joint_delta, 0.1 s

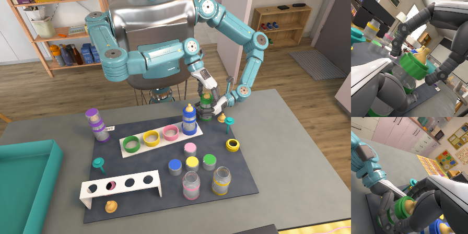R joints 96 -4 -93 101 49 -82 83, 424 140 127, 0 -1 -100, 91 42 0, 60, tips 15 9 124, 21 84 125, 4 84 125. L joints 42 56 -67 98 161 -38 -31, 405 99 69, -44 -89 -15, -90 44 0, 4, tips 15 -33 120, 21 -57 121, 4 -47 121. Torso joints 258. Base. Camera 1061 -136 734, -68 14 -72, 25 97 -5

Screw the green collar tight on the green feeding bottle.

R498572508508577684200501t500500500i500500500m500500500 L500500500500500500500496t503470487i499512496m501505498
